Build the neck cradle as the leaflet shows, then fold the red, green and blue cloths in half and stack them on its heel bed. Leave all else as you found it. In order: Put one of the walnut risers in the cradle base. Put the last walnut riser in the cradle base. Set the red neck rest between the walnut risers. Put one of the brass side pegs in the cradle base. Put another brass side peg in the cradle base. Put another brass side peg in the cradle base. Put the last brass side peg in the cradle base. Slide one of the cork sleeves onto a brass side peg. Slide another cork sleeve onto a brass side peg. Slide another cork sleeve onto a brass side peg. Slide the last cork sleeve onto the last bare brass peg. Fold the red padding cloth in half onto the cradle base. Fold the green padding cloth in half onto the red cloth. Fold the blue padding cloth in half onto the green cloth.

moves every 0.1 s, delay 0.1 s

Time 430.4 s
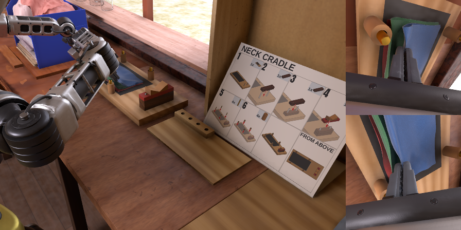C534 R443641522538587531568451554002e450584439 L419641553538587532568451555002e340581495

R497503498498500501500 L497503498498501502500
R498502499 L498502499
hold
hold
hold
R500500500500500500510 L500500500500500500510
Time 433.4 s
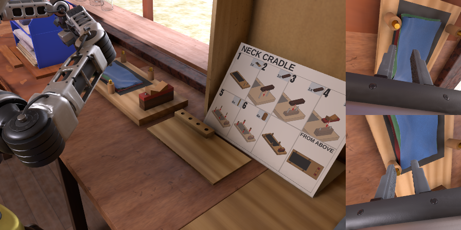C534 R436624516527594521574466558033e450574438 L411624547527594522573465559033e337572493

R492489485497500503507 L487489491497500503507
R491490485498500502500 L486490490498500503500e490489496
R490490485498500503507 L486490490498500503507
R491490484497500503500 L486490490498500503500
R491491485497500503507 L486491491497500503507
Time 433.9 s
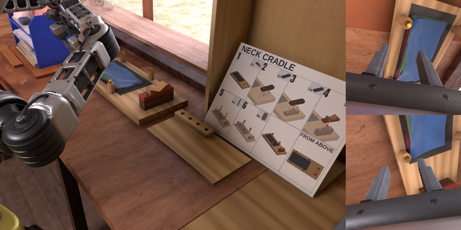C534 R431619509522596518575471560047e453571436 L404619542523596518575471560047e333567491

R491491485498500503500 L486491491497500503500
R491490484498500503507 L486491490497500503507
R491490484498500502500 L486490490498500503500
R491491485497500502506 L486491491498500503506
R491492486497500503500 L487491492498500503500
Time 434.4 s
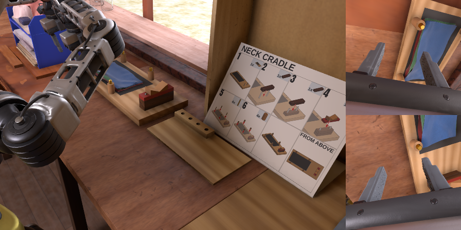C534 R426613500517598514576478561067e457567433 L396613537517598514576478561067e326564489

R493492488498500503503 L489493492498500502500
R495493490 L491494493498500502500
R496496493499500501500 L493495495
R497498496
L499500500500500500503
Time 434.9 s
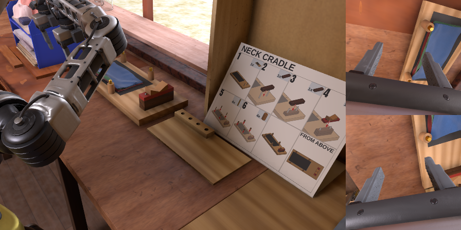C534 R423610495514598511577482562070e459565432 L391610534514598511577482562067e323563488

hold
hold
hold
hold
hold
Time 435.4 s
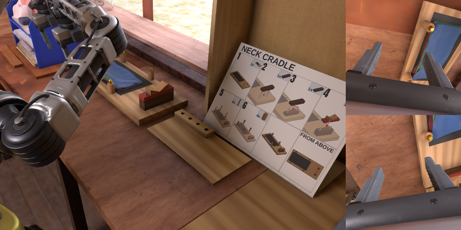C534 R422609494513598511577483562070e459565432 L391610534514598511577482562070e323563488

hold
hold
hold
hold
hold
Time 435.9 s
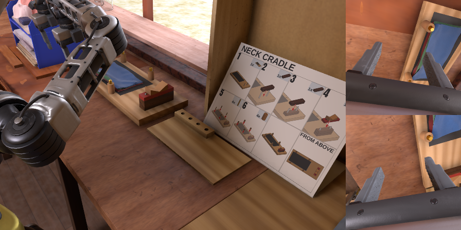C534 R422609494513599511577483562070e459565432 L391610534514598511577482562070e323563488

done
